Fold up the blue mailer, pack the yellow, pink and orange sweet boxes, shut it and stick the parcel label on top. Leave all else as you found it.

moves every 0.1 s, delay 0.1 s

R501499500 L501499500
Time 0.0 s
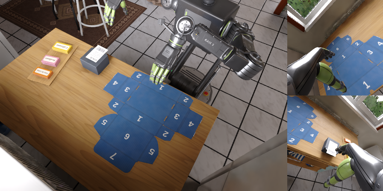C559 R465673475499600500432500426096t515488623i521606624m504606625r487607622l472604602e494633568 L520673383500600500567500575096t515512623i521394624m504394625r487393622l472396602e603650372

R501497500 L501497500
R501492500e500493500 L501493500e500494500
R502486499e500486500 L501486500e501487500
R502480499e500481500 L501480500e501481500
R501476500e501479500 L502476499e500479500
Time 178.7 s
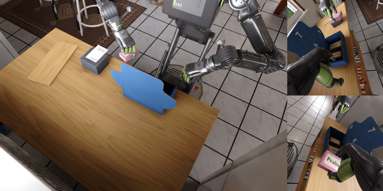C559 R480691429500600501564501423032t515515624i515579625m506544563r490542556l478542551e446672511 L556690386501600500599499484042t515493624i515415626m506457574r490460566l479461559e646671396

hold
hold
hold
hold
R508502487500505500500
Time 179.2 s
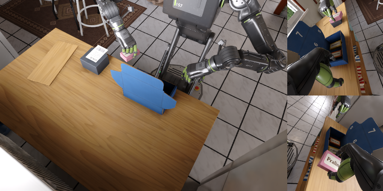C559 R482691429499600501564501423032t515515624i515579625m506544563r490542556l478542551e446673511 L558690385500600500599500484042t515493624i515415626m506457574r490460566l479461559e647671397

R518506472500511500500
R525509462500514500500
R527509457500516500500
R528509455499517500500
R528510456499517501500
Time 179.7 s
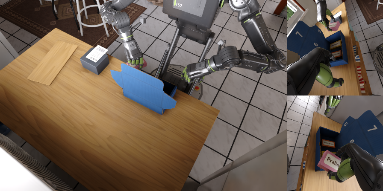C559 R492696411500600501545501411032t515515624i515579625m506544563r490542556l478542551e451678495 L558691385500600500599500484042t515493624i515415626m506457574r490460566l479461559e647671397

R528511456499517501500
R527512457499516500500
R521522466499513500500
R514531477499509500500
R507536490499505500500
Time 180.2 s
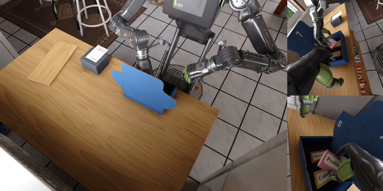C559 R506705390499600501520501402032t515515624i515579625m506544563r490542556l478542551e465684475 L558691385500600500599500484042t515493624i515415626m506457574r490460566l479461559e647671397

R502534498
R499527502
R499518502
R500509501
hold
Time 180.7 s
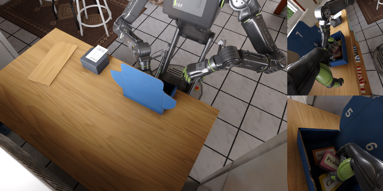C559 R507720388499600500517501401032t515515624i515579625m506544563r490542556l478542551e470690477 L558690385500600500599500484042t515493624i515415626m506457574r490460566l479461559e647671397

hold
R500499501t502514499r500501500
hold
hold
hold
Rt502512499i501489499
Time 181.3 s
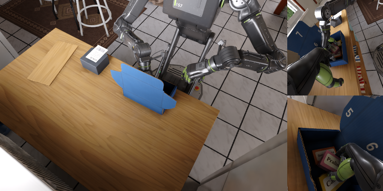C559 R507720388499600501517501401032t515514624i515579625m506544563r490543556l478542551e470690477 L558690385500600500599500484042t515493624i515415626m506457574r490460566l479461559e647671397

Rt501505500i500495500
Rt500499500i500501500
Rt500497500i500502500
Rt500496500i500504500
Rt500491500i500509500m500499504r500499502l500499503
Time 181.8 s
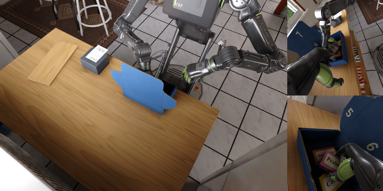C559 R507720388499600501517501401036t515512624i515581626m506544563r490543556l478542551e470690477 L558690385500600500599500484042t515493624i515415626m506457574r490460566l479461559e647671397

Rt500493500i500507500m500500506r500498506
Rt500496500m500500506r500499505l501498506
Rm500500506l501499503
R499499501m500499505r500500502
Rr500500502l500500502
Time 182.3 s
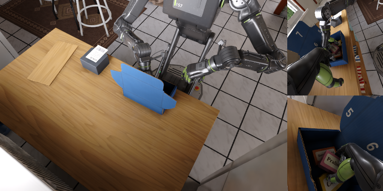C559 R507720388499600500517501401046t515505625i515588626m506543572r490541562l479540556e470690478 L558690385500600500599500484042t515493624i515415626m506457574r490460566l479461559e647671397

R499489501m500500502r500500502
R499475502r500500502
R498463503r500500502l500500502
R497458507500498500500
R490463518500493500500r500499501
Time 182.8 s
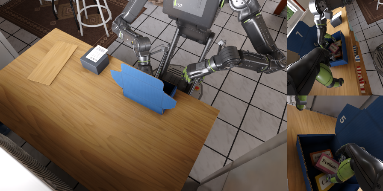C559 R506709388499600500517500401046t515505625i515588626m506543574r490541565l478540559e469687475 L558690385500600500599500484042t515493624i515415626m506457574r490460566l479461559e647671397

R481474530500489500500r500499501
R476484538500486500500
R475488540501485500500
R475489540501485500500
R475489540500485499500l501499500
